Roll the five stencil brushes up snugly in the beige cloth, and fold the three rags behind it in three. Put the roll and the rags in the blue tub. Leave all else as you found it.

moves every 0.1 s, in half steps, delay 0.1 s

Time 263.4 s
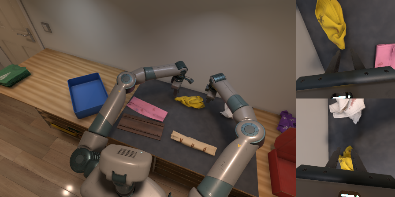C547 R615704439519593532459537417040e609641332 L560710453508599512455514412037e475647412

hold
hold
hold
R498498500
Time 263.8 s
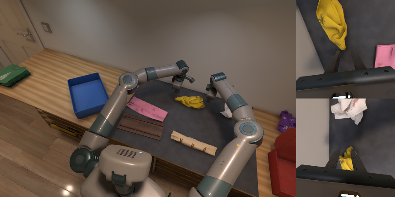C547 R616704440519593532459537417040e608642333 L560710454507599512456514411040e477647411

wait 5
L496498498
R498496500 L496498500
hold
hold
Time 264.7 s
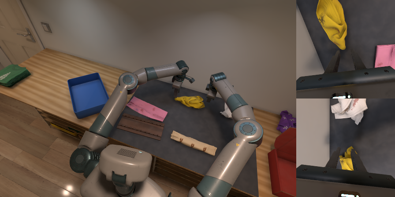C547 R615704440519593532459537417040e608642333 L560710454507599512456514411040e477647412

L496498498
R498498498
hold
R496498498500502500500 L498498498
R494498495501512508500 L500500498498496500500
R492496495500526518500 L500502500496490502503
